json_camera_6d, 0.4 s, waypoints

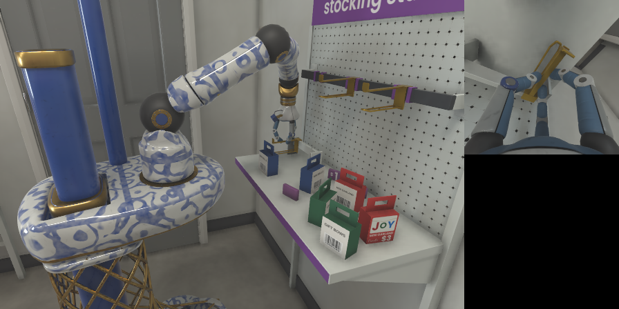R 223 -59 1144, 5 91 40, -28 -37 88, 20, tips 0 -9 147, 18 13 146, -19 12 147. Base. Camera 461, -2 -93 -38
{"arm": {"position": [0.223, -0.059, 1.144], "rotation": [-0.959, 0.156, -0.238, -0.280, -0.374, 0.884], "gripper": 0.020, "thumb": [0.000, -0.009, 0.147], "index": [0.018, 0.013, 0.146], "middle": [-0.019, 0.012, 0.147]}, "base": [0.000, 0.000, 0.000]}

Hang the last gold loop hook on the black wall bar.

{"arm": {"position": [0.223, -0.085, 1.133], "rotation": [-0.959, 0.156, -0.238, -0.280, -0.374, 0.884], "gripper": 0.005, "thumb": [0.000, -0.001, 0.142], "index": [0.015, 0.002, 0.144], "middle": [-0.014, 0.002, 0.144]}, "base": [0.000, 0.000, 0.000]}
